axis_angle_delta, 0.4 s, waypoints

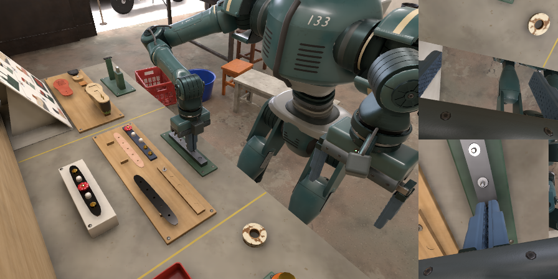R 327 -145 44, 0 -2 -100, -100 1 0, 3. L 329 314 253, 0 0 -100, 0 -100 0, 110. Base. Camera 692 412 617, -47 -61 -64, -79 61 0

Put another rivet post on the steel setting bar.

right position: 0.0 0.2 -0.8; rotation: 0.96 0.24 -0.13 0.4; gripper: 0.0
left position: 0.0 0.0 0.0
base: 0.0 0.0 0.0
